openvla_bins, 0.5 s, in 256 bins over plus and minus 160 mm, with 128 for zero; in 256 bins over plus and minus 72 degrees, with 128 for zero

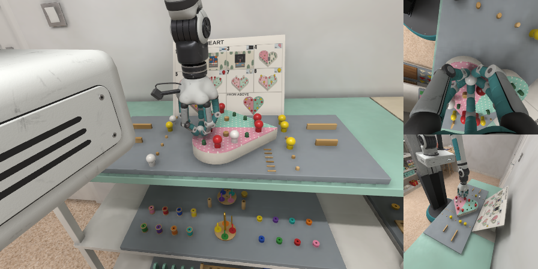R -4 -15 589, 8 85 52, 66 -44 61, 17, tips 0 -16 145, 16 -5 145, 9 14 146, -10 14 145, -16 -4 145. Base. Camera 1179, -8 -85 -52

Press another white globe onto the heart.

128 130 130 128 128 128 6 128 110 141 151 121 149 143 150 150 113 148 150 105 121 150 128 128 128
